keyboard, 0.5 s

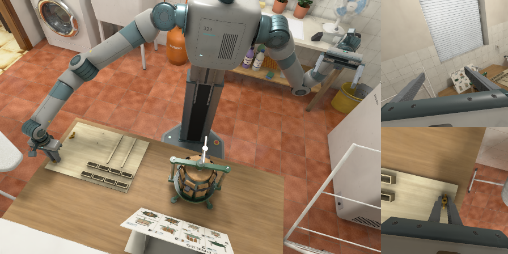R -572 1125 585, 0 100 0, -98 0 18, 17. L 603 542 678, -54 7 -84, -82 16 55, 128. Base. Camera 1148, 8 80 60, 99 -11 0

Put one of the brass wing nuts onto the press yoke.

R> d36 r80 s6 q3 x17
